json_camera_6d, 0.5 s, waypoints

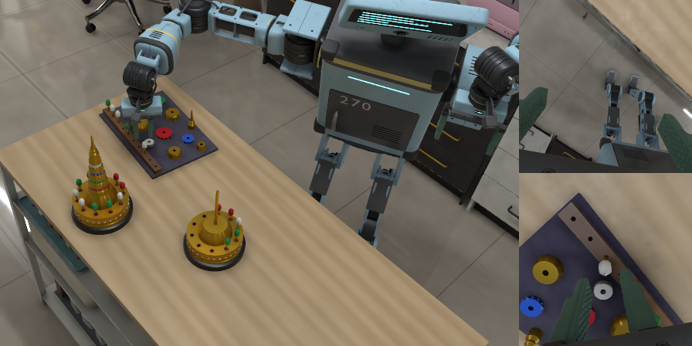R -342 -118 1801, -9 69 72, -98 8 -20, 29. L 475 -74 1418, -9 69 72, -94 -30 17, 110. Base. Camera 1356, 9 -69 -72
{"right": {"position": [-0.342, -0.118, 1.801], "rotation": [0.199, 0.718, -0.667, -0.976, 0.085, -0.200], "gripper": 0.029}, "left": {"position": [0.475, -0.074, 1.418], "rotation": [-0.337, 0.659, -0.672, -0.937, -0.303, 0.172], "gripper": 0.110}, "base": [0.000, 0.000, 0.000]}

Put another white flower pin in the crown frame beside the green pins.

{"right": {"position": [-0.345, -0.087, 1.831], "rotation": [0.199, 0.717, -0.667, -0.976, 0.085, -0.200], "gripper": 0.029}, "left": {"position": [0.475, -0.074, 1.418], "rotation": [-0.337, 0.659, -0.672, -0.937, -0.303, 0.173], "gripper": 0.110}, "base": [0.000, 0.000, 0.000]}
